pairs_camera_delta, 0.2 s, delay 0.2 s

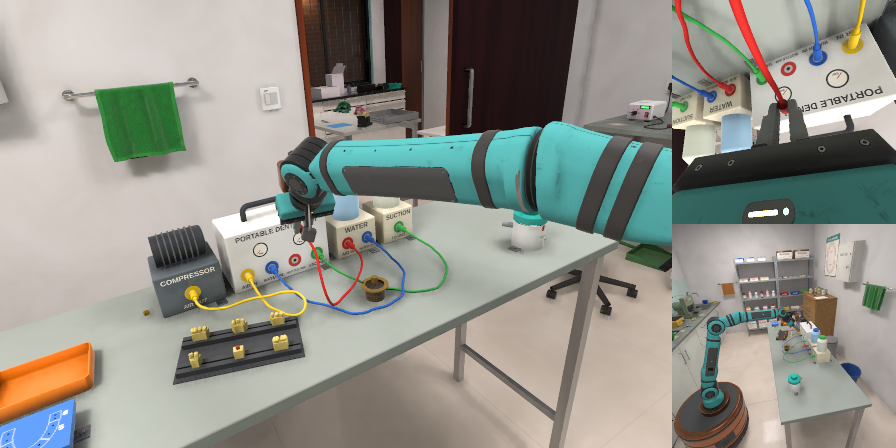R -76 6 873, -15 46 88, -94 20 -27, 13. Camera 496, -8 -92 -39

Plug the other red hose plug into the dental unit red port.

position x=-3 y=+80 z=+44 rotation rx=+2.2 ry=-9.4 rz=-2.2 grip=-13
